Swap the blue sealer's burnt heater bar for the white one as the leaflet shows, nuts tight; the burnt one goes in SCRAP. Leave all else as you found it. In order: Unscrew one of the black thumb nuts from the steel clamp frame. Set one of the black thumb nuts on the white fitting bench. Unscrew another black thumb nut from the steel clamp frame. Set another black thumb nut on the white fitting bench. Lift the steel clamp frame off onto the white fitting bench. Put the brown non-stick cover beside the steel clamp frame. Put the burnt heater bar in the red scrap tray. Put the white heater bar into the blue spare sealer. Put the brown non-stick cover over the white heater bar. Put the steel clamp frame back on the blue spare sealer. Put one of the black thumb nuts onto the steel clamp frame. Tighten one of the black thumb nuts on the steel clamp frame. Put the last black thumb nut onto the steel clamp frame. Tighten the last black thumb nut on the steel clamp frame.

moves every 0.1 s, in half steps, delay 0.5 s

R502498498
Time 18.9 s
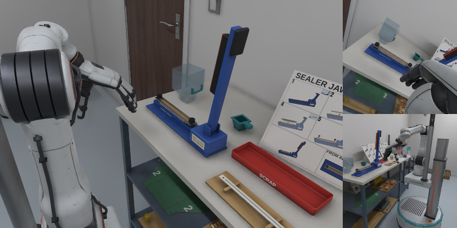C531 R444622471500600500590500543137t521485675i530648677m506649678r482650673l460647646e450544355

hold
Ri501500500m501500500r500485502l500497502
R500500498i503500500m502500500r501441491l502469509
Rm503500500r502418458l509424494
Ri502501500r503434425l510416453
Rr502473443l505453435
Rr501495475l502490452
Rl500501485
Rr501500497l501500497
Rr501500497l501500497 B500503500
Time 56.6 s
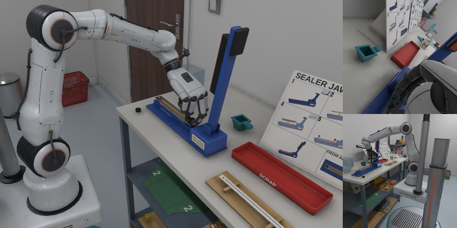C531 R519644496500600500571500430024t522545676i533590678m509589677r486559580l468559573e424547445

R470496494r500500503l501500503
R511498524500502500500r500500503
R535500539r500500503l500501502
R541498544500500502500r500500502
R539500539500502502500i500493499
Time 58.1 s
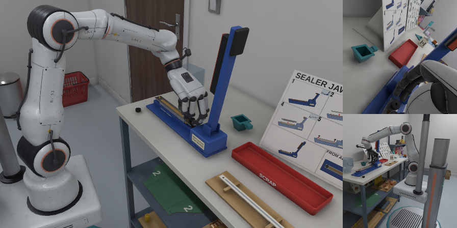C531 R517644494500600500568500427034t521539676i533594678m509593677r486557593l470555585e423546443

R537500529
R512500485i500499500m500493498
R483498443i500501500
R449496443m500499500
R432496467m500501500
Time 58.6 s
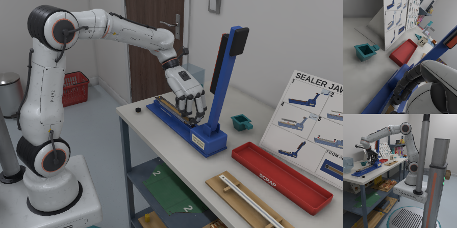C531 R518644498500600499568500426038t521539676i534597678m509599679r486557593l470555585e425548447

R464498501m500502501
R509500527
R535502539
R543500544
R541500540i500492499
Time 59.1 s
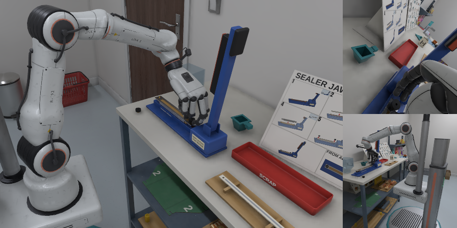C531 R517644494500600500568500427034t521539676i534595678m509593677r486557593l470555585e423546443

R537498529m500495499
R512500485i500499500m500493498
R483498443i500501500m500495498
R449496441m500499499
R433496469i500501500m500501500
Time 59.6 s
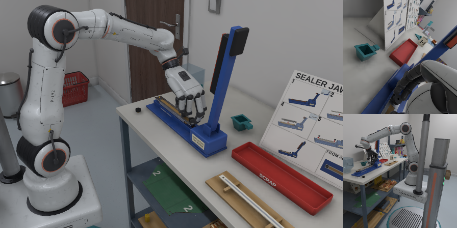C531 R518644498500600499568500426038t521539676i534597678m509599679r486557593l470555585e425548447

R464500501m500502501
R509500527
R535500539
R543500544
R541500540i500493499
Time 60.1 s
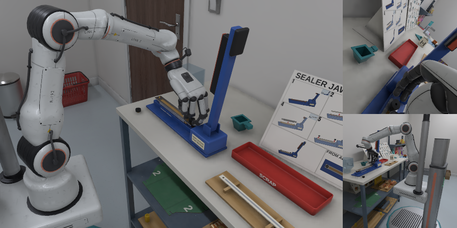C531 R517644494500600500568500427034t521539676i534594678m509593677r486557593l470555585e423546443

R536498531
R512500487i500499500m500493498
R483500443i500501500
R449496441
R430496465m500501500
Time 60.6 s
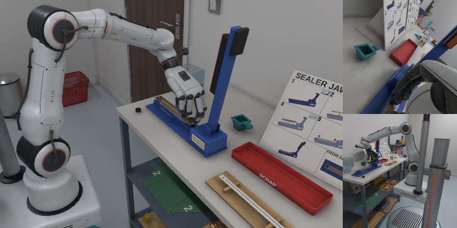C531 R518644498500600499568500426038t521539676i534597678m509598679r486557593l470555585e425548447

R451500486
hold
R500500500
hold
hold
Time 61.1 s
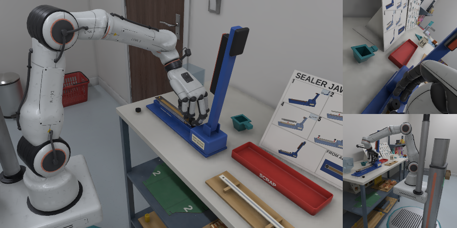C531 R517644494500600500568500427034t521539676i534595678m509593677r486557593l470555585e422546443

hold
R500498500
hold
R500500500
hold
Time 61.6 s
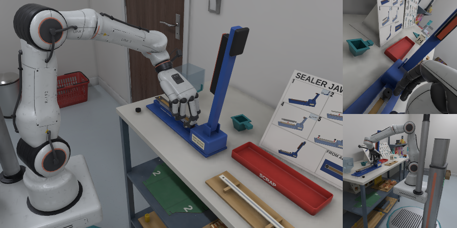C531 R511644492500600500568500427035t521539676i534595678m509595677r486557593l470555585e419545440

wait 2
R514498514
R528496530
R538498537
R539500541i500494499
R538500537i500493499
